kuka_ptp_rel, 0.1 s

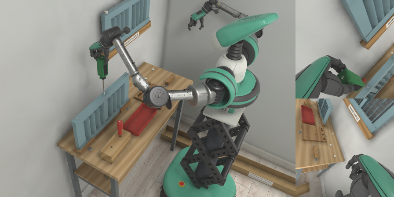R joints 85 97 -71 93 -61 77 131, 401 -479 317, 1 0 -100, 70 71 0, 41, tips 16 9 116, 15 85 118, 6 43 74, -9 40 66, -21 39 59. L joints 94 52 -47 72 75 -96 0, 562 363 472, -2 0 -100, -97 26 2, 36, tips 18 -25 127, 23 -77 127, 3 -75 126, -10 -40 66, -22 -40 59. Torso joints 330. Base. Camera -174 1272 1291, 34 -65 -68, -86 -50 6

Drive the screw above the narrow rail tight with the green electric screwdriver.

R: PTP_REL {A1 0.00, A2 0.07, A3 -0.02, A4 -0.01, A5 0.07, A6 0.00, A7 -0.09}
R: GRIP(40.3)
L: PTP_REL {A1 0.17, A2 -0.38, A3 -0.10, A4 -0.49, A5 -0.21, A6 0.07, A7 -0.15}
L: GRIP(20.8)
